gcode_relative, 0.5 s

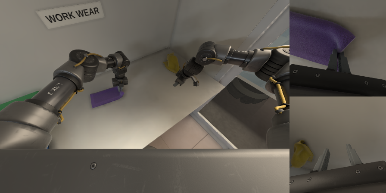R 597 -231 146, 32 12 -94, -79 59 -20, 46. L 618 205 30, -8 18 -98, 38 -91 -20, 6. Base. Head 0 56. Camera 122 1 666, 56 0 -83, 0 -100 0

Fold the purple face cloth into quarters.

T2 G91 G1 X-5.4 Y11.5 Z25.6 A-5.7 B-2.3 C0.0 S0.0
